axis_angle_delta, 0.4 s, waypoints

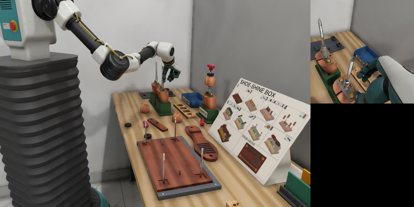R 500 -417 201, 7 35 -93, 98 -22 0, 28, tips 15 25 125, 24 68 126, 7 68 126, -10 40 66, -22 39 60. Base. Camera -699 -1090 536, 80 50 -33, 53 -85 -1

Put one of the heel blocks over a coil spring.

position: -0.1 -0.1 0.9; rotation: -0.91 -0.41 0.01 1.0; gripper: 6.0; thumb: 0.0 -1.8 0.0; index: 0.0 1.9 0.0; middle: 0.0 1.9 0.0; ring: 0.0 0.0 -0.1; little: 0.0 0.0 0.0
base: 0.0 0.0 0.0
